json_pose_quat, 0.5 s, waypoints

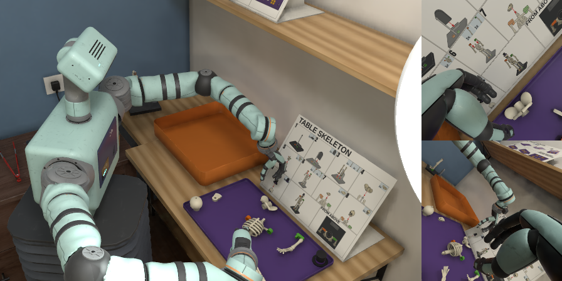R 482 -260 241, 4 50 -86, 7 86 51, 25, tips 12 21 105, 18 58 105, 3 58 105. L 575 136 143, -26 -17 -95, -80 -52 31, 45, tips 13 -10 104, 18 -68 105, 3 -68 105. Base. Camera 456 -985 1059, -6 82 -57, 100 8 2
{"right": {"position": [0.482, -0.260, 0.241], "rotation": [0.008, 0.041, 0.964, 0.262], "gripper": 0.025, "thumb": [0.012, 0.021, 0.105], "index": [0.018, 0.058, 0.105], "middle": [0.003, 0.058, 0.105]}, "left": {"position": [0.575, 0.136, 0.143], "rotation": [0.136, 0.869, -0.470, -0.074], "gripper": 0.045, "thumb": [0.013, -0.010, 0.104], "index": [0.018, -0.068, 0.105], "middle": [0.003, -0.068, 0.105]}, "base": [0.000, 0.000, 0.000]}

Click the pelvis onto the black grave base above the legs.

{"right": {"position": [0.481, -0.261, 0.241]}, "left": {"position": [0.578, 0.136, 0.041], "middle": [0.003, -0.069, 0.105]}}
